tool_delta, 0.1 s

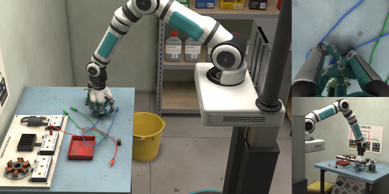R -179 1144 1507, 8 100 -3, -95 8 31, 5, tips 0 -9 134, -15 5 114, 6 8 132, -7 11 133, 20 8 89. Base. Camera 1145, 1 57 82, 100 -1 0

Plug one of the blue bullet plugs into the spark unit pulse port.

R500500503500500500495t500513489i494502489m495493493r506491492l499499504 B500500500
